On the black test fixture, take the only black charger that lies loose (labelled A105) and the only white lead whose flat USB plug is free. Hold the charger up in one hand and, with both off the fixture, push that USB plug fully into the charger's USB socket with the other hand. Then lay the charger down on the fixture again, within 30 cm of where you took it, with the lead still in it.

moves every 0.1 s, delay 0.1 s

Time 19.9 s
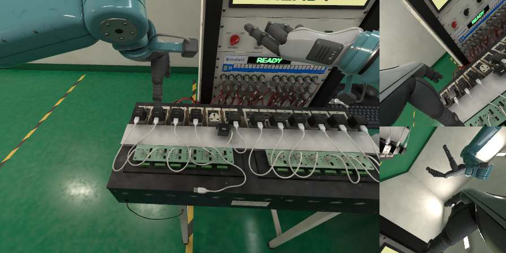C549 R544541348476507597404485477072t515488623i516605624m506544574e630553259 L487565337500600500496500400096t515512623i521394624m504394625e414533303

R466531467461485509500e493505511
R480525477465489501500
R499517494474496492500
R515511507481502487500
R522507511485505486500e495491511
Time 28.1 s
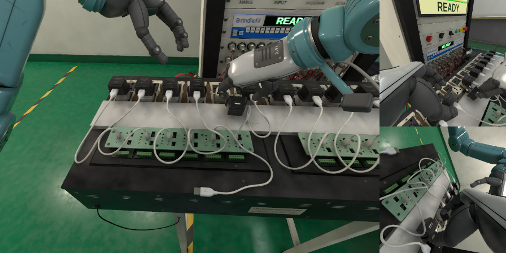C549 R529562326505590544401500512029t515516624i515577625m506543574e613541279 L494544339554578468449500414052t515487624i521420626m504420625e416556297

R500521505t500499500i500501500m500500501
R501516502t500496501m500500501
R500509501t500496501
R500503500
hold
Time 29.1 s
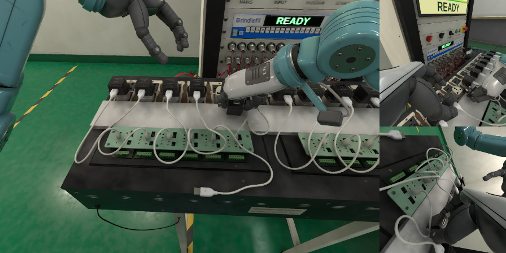C549 R529571328505590543401500513021t515522625i515572625m506543574e613546278 L494544339554578468449500414052t515487624i521420626m504420625e416556297

Rt501515497i501485497m500500499
Rt503530490i504470490m500500497
Rt504541482i506460482
Rt505541483m500500497
Rm500500497
Ri506460482m500500497
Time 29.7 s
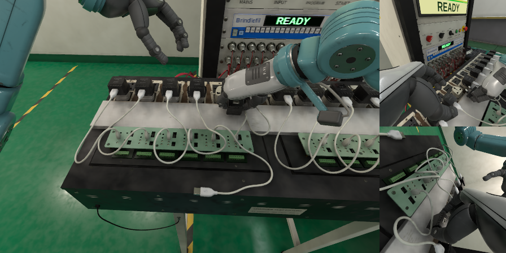C549 R529571328505590543401500513017t515525624i516570625m506543571e613546278 L494544339554578468449500414052t515487624i521420626m504420625e416556297

Rt505541482i506459481m500500497
hold
R500499500m500500497
R499494499500499500500
R498488497500497500500
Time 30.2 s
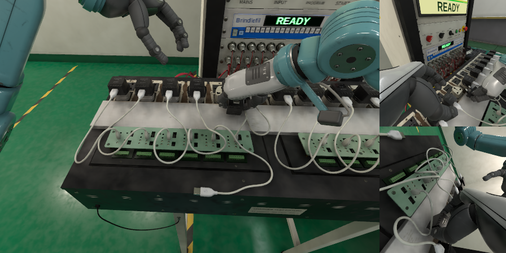C549 R529571328505590543401500512017t515525624i515570625m506544566e613546278 L494544339554578468449500414052t515487624i521420626m504420625e416556297

R498490498500494500500m500501497
R499496499500490500500
R500500500500486500500
R500500499500483500500
R499499499500481500500
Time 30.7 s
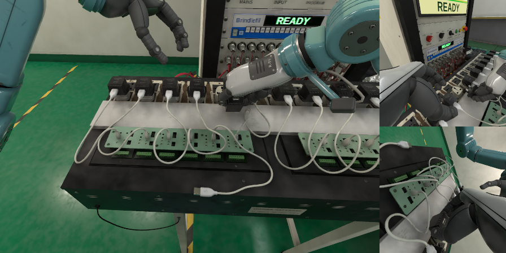C549 R528568327498590544400500495017t515525624i515570625m506545563e613545279 L494544339554578468449500414052t515487624i521420626m504420625e416556297

R499500500500481500500
R499501500500481500500
R499500500500481500500
R499500500500481500500
R499500500500481500500
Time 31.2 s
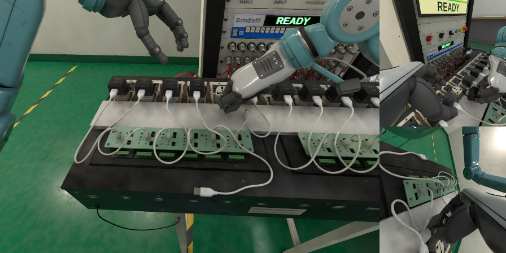C549 R527568327483590540408500460017t515525624i515570625m506545563e610547281 L494544339554578468449500414052t515487624i521420626m504420625e416556297

R500500500500481500500e489499508
R500500500500481499500
R499500500500481499500
R498500500500481500500
R499500500500482500500
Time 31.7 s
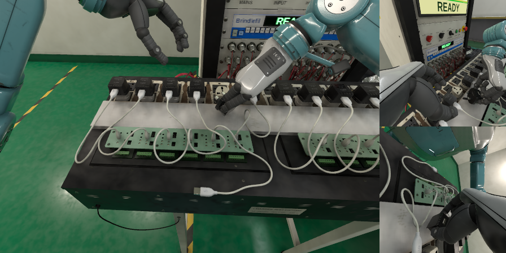C549 R526568327470590531428500431017t515525624i515570625m506545563e604548285 L494544339554578468449500414052t515487624i521420626m504420625e416556297

R499500500500484500500
R499501500500486500500
R499503500500489499500
R500507500500494499500
R500510500500497500500t504532488i505467488
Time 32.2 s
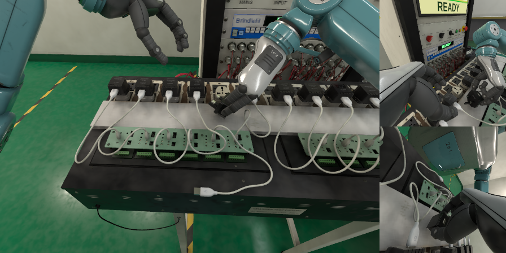C549 R525569326463590522448500415017t515525624i515570625m506545563e597548289 L494544339554578468449500414052t515487624i521420626m504420625e416556297

R500508500500499500500t501512498i501488498
Rt500499500i499500500
Rt500499500i498501500
Rt500499500i500502500
Rt500499500i500502500
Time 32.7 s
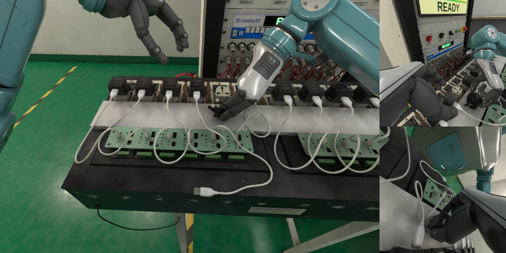C549 R525572326462590522449500414021t514523625i515573626m506545563e596550289 L494544339554578468449500414052t515487624i521420626m504420625e416556297

Rt500494499i500505499m500500502
Rt501492499i501506499m500499506
Rt501494500i501504500m500498507
Rt500498500i501500500m500499507
R501499500t500498500i500501500m500500505
R503492498m500501504
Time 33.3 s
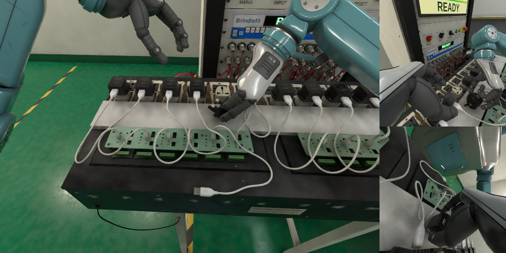C549 R525572326463590522449500414030t515515624i516578625m506543570e596550289 L494544339554578468449500414052t515487624i521420626m504420625e416556297

R506484496e507490498
R509479492
R510478489
R508479488
R507483489
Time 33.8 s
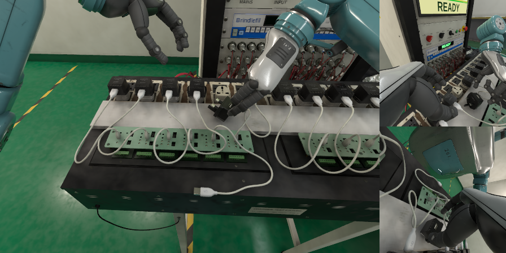C549 R529563323462590522449500414032t515514624i515579625m506544574e600545288 L494544339554578468449500414052t515487624i521420626m504420625e416556297

R504491493
hold
hold
R500500500
hold
Le491491499
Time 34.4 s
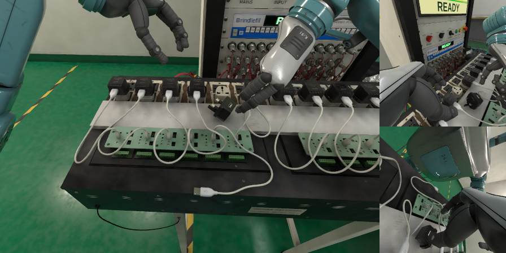C549 R531559320463590522449500414032t515514624i515579625m506544574e602544287 L494544339554578468449500414052t515487624i521420626m504420625e416556297

Le482481497
Le479476495
Le481475495
Le484475495
L500500501500500500500e486475494
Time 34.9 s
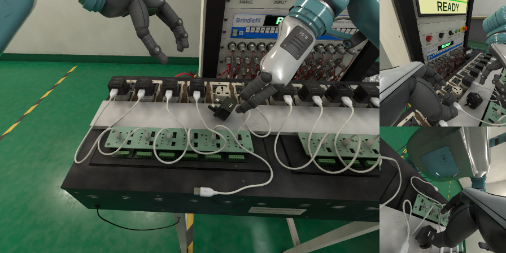C549 R531559320462590522449500414032t515514624i515579625m506544574e602544287 L495544339554578468449500414052t515487624i521420626m504420625e408547295

Le488475494
Le489475494
Le491478494
hold
hold
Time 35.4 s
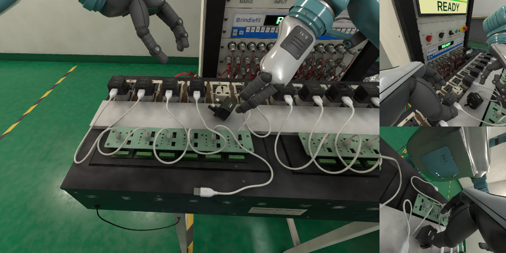C549 R531559320463590522449500414032t515514624i515579625m506544574e602544287 L494544339553578468449500414052t515487624i521420626m504420625e402534292

hold
L500501500
hold
Ri499501501
Rt500495501i499507501
Rt500485502i499516501
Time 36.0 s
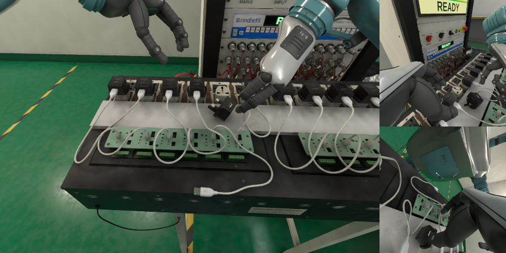C549 R531559320463590522449500414032t515514624i515580625m506544574e602544287 L494544339554578468449500414052t515487624i521420626m504420625e402533292

Rt500478500i500521499
Rt501479498i501519497
hold
Rt500494498
hold
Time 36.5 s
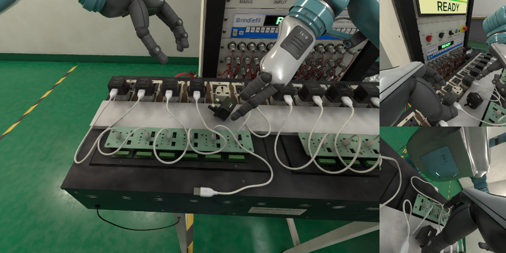C549 R531559320463590522449500414068t515490624i515602625m506544574e602544287 L494544339554578468449500414052t515487624i521420626m504420625e402533292

hold
R496500494501498500500t500506501i500499500 Lt500499500i500501500m500501500
R493500488501495501500t500512501i500494500
R490500483501493501500t500515501i500490500
R488501481502491501500t500513495 L501500500
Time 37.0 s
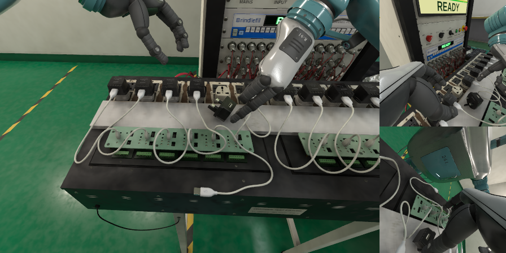C549 R529559318461590522452501412062t515494624i515598626m506544574e602544287 L494544339553578468449500414051t515486624i521420626m504420625e402533292

R486501477502490501500t500512489i500491492 L506503499
R485501475502489501500t501512483i500489484e496501502 L511506497
R483501473503488501500t501510486i501489483e495500503 L516509495
R482502471503487502500t501512492i501491489e492501504 L518510495
R482502470503487502500t500511497i501490496 L521511495500500499500
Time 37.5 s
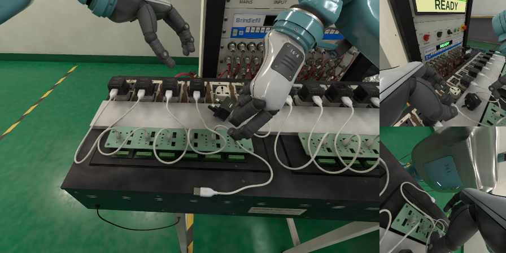C549 R521559305456588518469504405032t517514609i516579612m506544574e600545288 L499546338553578468449500414051t515486624i521421626m504420625e404534293

R482503470502487501500t500503499i500498498 L523513494
R483509472502488501500t500508497i501491496m500500498 L523515493
R485515474502491501500t500500499i500496500m500500501 L521516493
R489519479501494501500i500496501m500500501 L518517493
R492521485t501499501 L515516492e506503503
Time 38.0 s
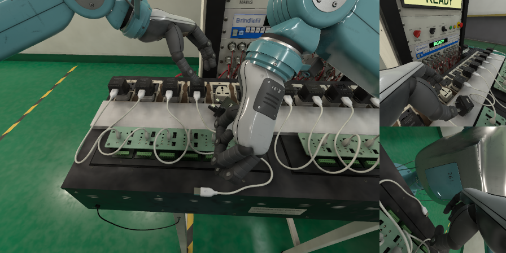C549 R512563290451586512490509401016t517525605i517569606m506544573e595549291 L510554334554578468449500414051t515486624i521421626m504420625e409537296

R495521490t501504499i501495498m500500499 L512515494e504502502
R497519492t501512497i502488495m500500497 L510513495
R498515494t500501500i500499500m499500500 L508511495499501500500
R498511495i499505502m500500501 L505508496
R499507497 L503504498500500500500
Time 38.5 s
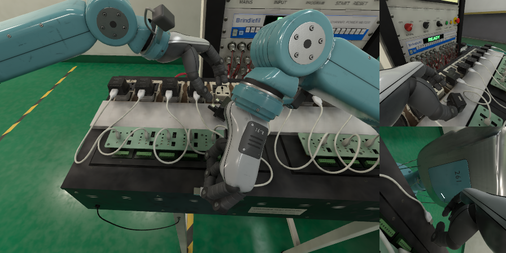C549 R509573284450586511492509401006t518531604i518561605m506544572e594555289 L517561331554578467448500414051t515486624i521421626m504420625e412539297

Rt500497501
R500500500 L500500500
hold
R500501501 L501501500t500498500i500502500m500502500
R500507500e502500499 L505508498t500495500i500504500
R500513500 L510515496t500498500i500502500
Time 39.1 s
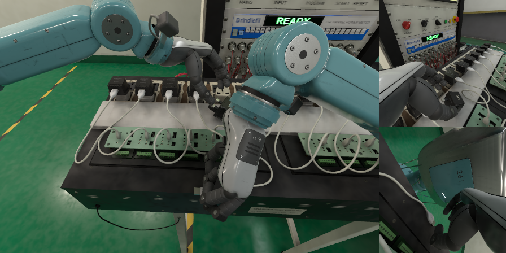C549 R509575283450586511492509401016t517526606i517569608m506544574e594556289 L518562331554578467449500414049t515485624i521421626m504421625e412539298

R501514500 L513518494t500493499i500505499m500503499
R501514500 L513517493t500501500i500499500m500501500
R500511500 L510514494i500499500
R500508500 L507511496
R500505500 L504506498
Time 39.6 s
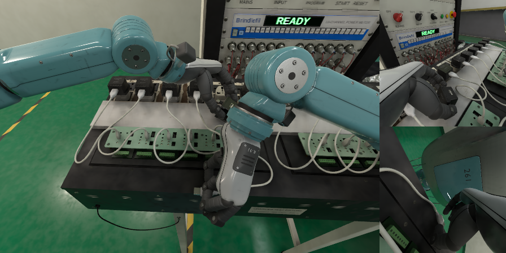C549 R509582283450586511492508401016t517526606i517569608m506544574e596559288 L524571327554578467448500414046t515483624i521423625m504423625e416543299

hold
L500500500
Lt500497500i500503500m500503500
Lt500495500i500505500m500505500
Li500505500m500505500
Lt500495500i500505500m500505500
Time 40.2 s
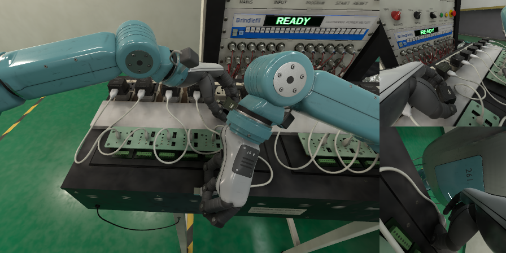C549 R509583283450586511492509401016t517526606i517569608m506544574e596560287 L524572327554578467448500414040t515481625i521426625m504426625e416544299

Lt500496500i500505500m500505500
Lt500501500i500505500m499500500
Lt500492499i500505499m500503499
Lt502476493i499513496m500507497
Lt504462486i499521492m501513495
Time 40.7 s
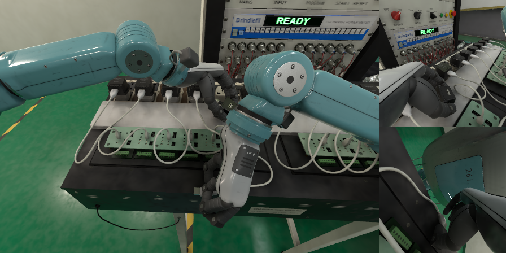C549 R509583283450586511492509401016t517526606i517569608m506544574e596560287 L524572327554578467448500414034t515479625i521431626m504429625e416544299

Lt504460484i499525491m501514495
Li499526490m501515495
Lt503465486i500525491
Lt502471491i500520494m500512497
Lt502473491i500519494m500511497
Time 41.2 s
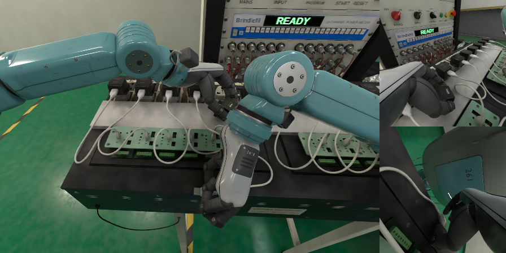C549 R509583283450586511492509401016t517526606i517569608m506544574e596560287 L524572327554578467448500414031t516476624i521431625m505429625e416544299

hold
hold
hold
R500501500
hold
R500502500t500502500i500497500
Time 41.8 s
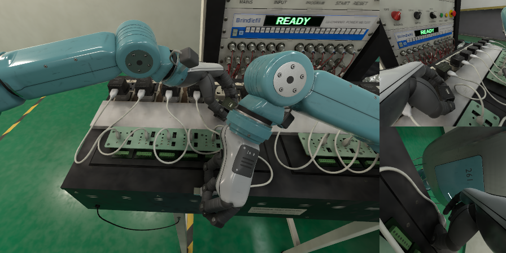C549 R509583283450586511492509401016t517526606i517569608m506544574e596560287 L524572327554578467448500414031t516476624i520431625m504429625e416544299

Rt500505500i500495500
hold
Ri501495500
Rt501502501i501495500
Ri501495500
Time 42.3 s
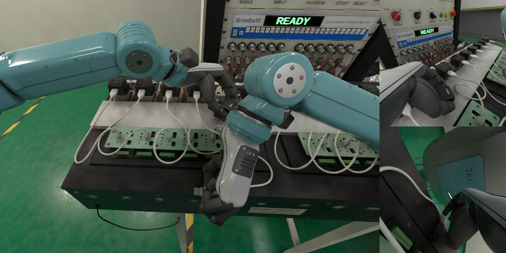C549 R509583283450586511492509401009t517530606i518564608m506544574e596560287 L524572327554578467448500414031t516476624i520431625m504429625e416544299

Rt501502501i500495500
Rt501503501i500495500
Rt501499500i500499499
Rt501501499i500498498m500500498
Rt501502499m500500497
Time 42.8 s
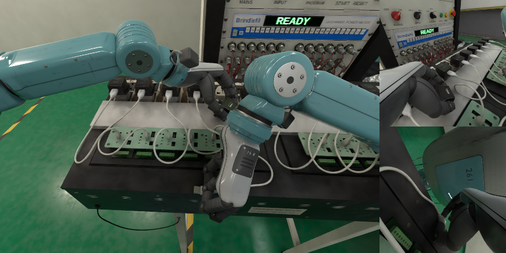C549 R509583283450586511492509401005t517531606i518559608m506544574e596560287 L524572327554578467448500414031t516476624i520431625m504429625e416544299

R500501500t501503500i500497499
Rm500500497
Ri501496498m500500497
Rm500500497
Rm500500497
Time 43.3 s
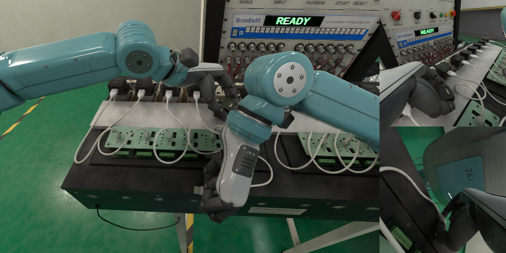C549 R509583283450586511492509401004t517533606i518560608m506544570e596560287 L524572327554578467448500414031t516476624i520431625m504429625e416544299

hold
Rm500500497
hold
hold
R500499500t501506497i501490495 L499497500
R500496500t502513493i503484490m500500501 L499493500
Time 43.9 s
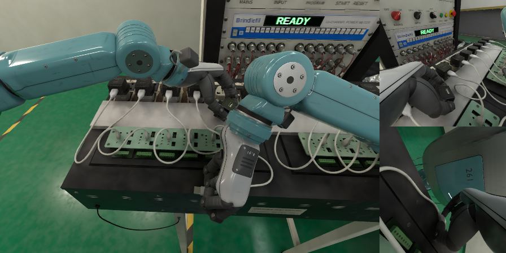C549 R509583283450586511492509401004t517533606i518560608m507544565e596560287 L524572327554578467448500414031t516476624i520431625m504429625e416544299

R500493500t502517491i504482488m500501500 L499489500
R500490500t501513493i503485491m500501498 L498487500
R500485500t501509496i502488494 L497483500
R500480500t501508496i502489494m500501497 L497480500501499499500e497487499
R501475503497503500500 L497479500502497498500
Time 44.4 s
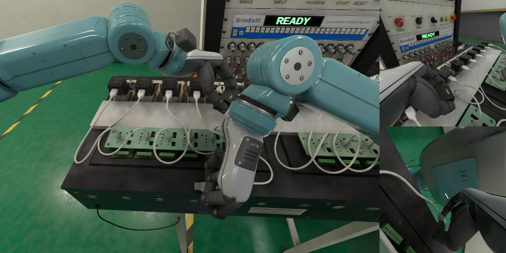C549 R509578283450586511492509401004t517533606i519559609m507545564e595558288 L523564327554578468449500414031t516476624i520431625m504429625e416541299

R501474506493506501500m500500499 L497479500502496498500
R502479509490509501500 L498483501503494497500
R503485511488512501500 L498488501505492496500
R504487512486513501500 L498493500505491495500t501473491
R504487512486513501500 L499494500505491495500
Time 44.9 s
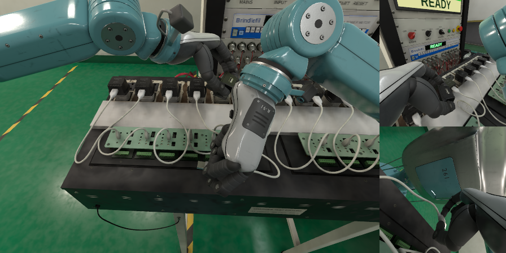C549 R510567287450587505477493403004t517533606i520559609m507545562e596554289 L522556328561576479459508409031t516476624i520431625m504429625e413536298

R504488512486513501500 L499495501505491495500
R504488511487513502500e510498495 L499494501505491495500
R504487511487513502500 L500494500505491495500
R504487512486513501500 L500494500505491495500
R504487512486513501500 L500495500505491495500
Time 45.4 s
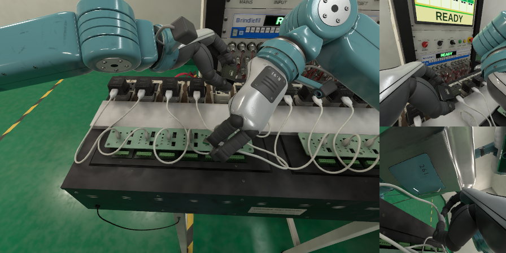C549 R512559293448585495456468416004t517533606i520559609m507545562e600554287 L522552329570571497476520405031t515476624i520431625m504429625e411538297

R503488512487513501500 L499495501506492495500
R504488511487513501500 L500494500506492495500
R504487512486513502500 L500494500505491494500
R504487512486513502500 L500495501505491495500
R504488512486514501500 L499495501505491495500e507506502
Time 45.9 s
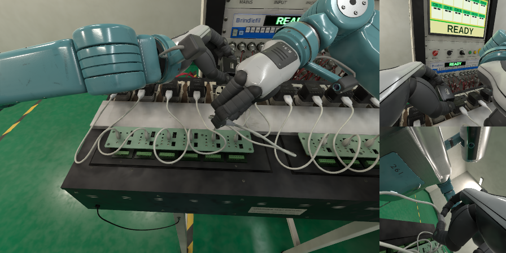C549 R514552299444582486439448440004t517533606i520559609m507545562e604554284 L522549330576563515493531405031t515476624i520431625m504429625e412544297

R504488511487514501500 L500495500505491495500e508505503
R504487511487513501500 L500495500505491495500
R504488511486513502500e510496493 L500495501505491495500
R504488511486513502500 L500494501506491495500
R505488511487513501500 L501495500506491495500m500512495
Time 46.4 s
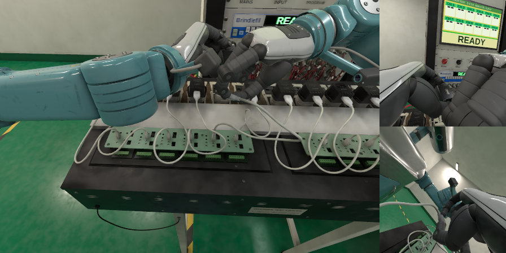C549 R516546305438576481429435471004t517533606i520559609m507545562e609553281 L522546331577554534512539409031t515476624i520431625m504429625e416547299

R504488511487513501500 L500495500505491495500
R504487511486513501500 L500495501505491495500
R504487511486513502500 L500495501505491495500
R504488511487513502500 L501495501505492495500
R504488511487513501500e508499493 L501496501504492496500
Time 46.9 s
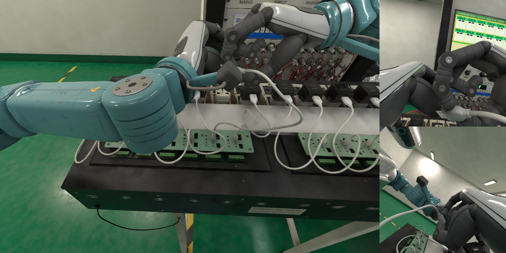C549 R518539311432569478428431506004t517533606i520559609m507545562e613551277 L522542332575542551531546417031t515476624i520431625m504430625e423552300

R504488511487513501500e507498494 L501497501504493497500
R505488511486513501500 L500497500504494497500m501511496
R505487511486514501500 L500497500503495497500e508499501
R504487510487514502500 L500497500502496497500
R504487510487513502500 L500497500502496498500
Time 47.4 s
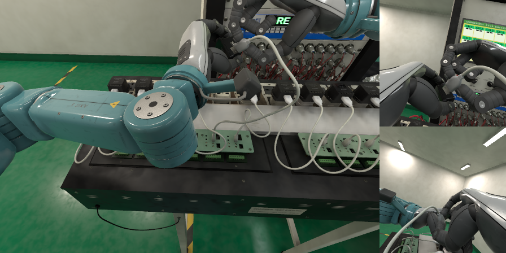C549 R520532317425562479435435540004t517533606i520559609m507545562e618548274 L522540333571534562542549424031t515476624i520431625m504430625e429554301

R504488511486513501500 L500499501502497498500
R504489511487512501500 L501499501501498499500
R503492510489511501500
R502500512491509501500
R501508513494507501500
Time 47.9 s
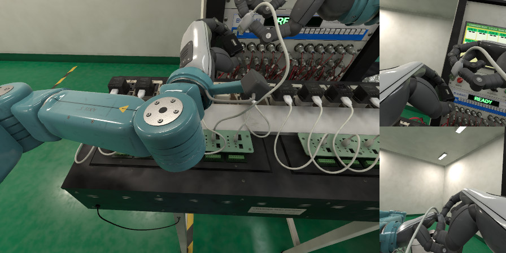C549 R522526322419556482448446566004t517533606i520559609m507545562e621541270 L522540333569531565547549427031t515476624i520431625m504430625e432554302

R499512512497504500500
R499513509
R499508505
hold
R500500500
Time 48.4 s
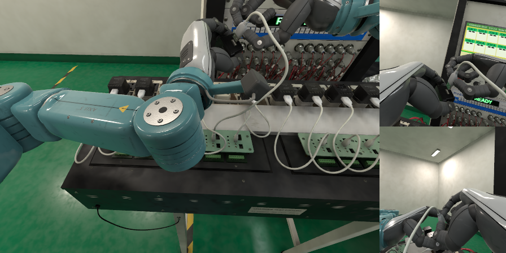C549 R522531327418555483451449571004t517533606i520559609m507545562e621542271 L522540333569531565547549427031t515476624i520431625m504430625e432554302

hold
R500500500501500500500
R500501500505502500500t502507497i500489493
R500502500510504499500
R500503499513505498500
R500504500513504498500
R500504501508502499500
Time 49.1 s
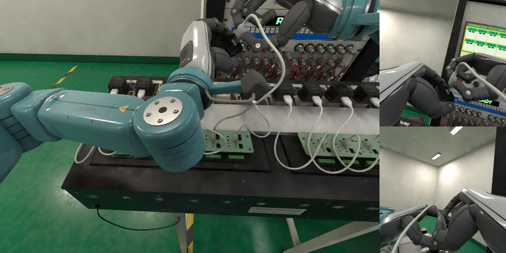C549 R522532327418558494454441566004t519533607i518559608m507545562e622543269 L522540333569531565547549427031t515476624i520431625m504430625e432554302

R500504502503501500500e501499499
hold
R499502501
hold
R498502500
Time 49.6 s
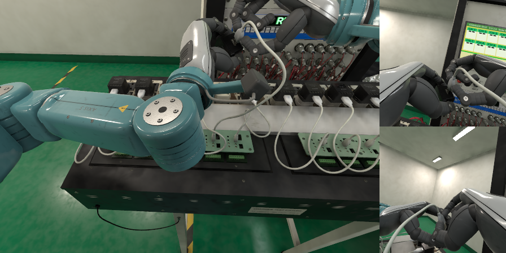C549 R521534328419558501455437563004t519533607i518559608m507545562e623543268 L522540333569532565547549427031t515476624i520431625m504430625e432554302

R498501499
R498501499
R500501500
R502501501
R503501501
